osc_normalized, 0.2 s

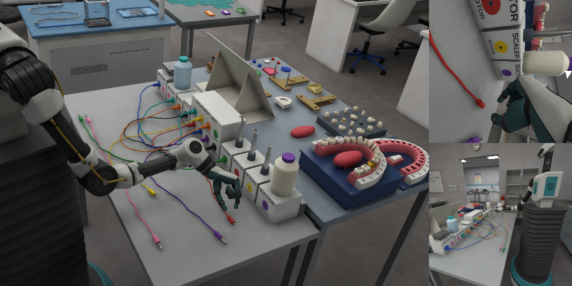R 468 -506 61, -29 -65 -71, 91 -41 0, 12, tips 15 27 125, 15 66 125, 6 43 75, -10 40 66, -21 39 59. Base. Camera -345 -1169 1022, 60 56 -57, 73 -68 9

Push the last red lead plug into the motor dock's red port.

[0.005, -0.010, -0.064, 0.001, 0.001, 0.019, 0.74, 0.000, 0.000, 0.000, 0.000, 0.000, 0.000, 0.000, 0.000, 0.000, 0.000, 0.000, 0.000, 0.000, 0.000, 0.000, 0.000, 0.000, 0.000]
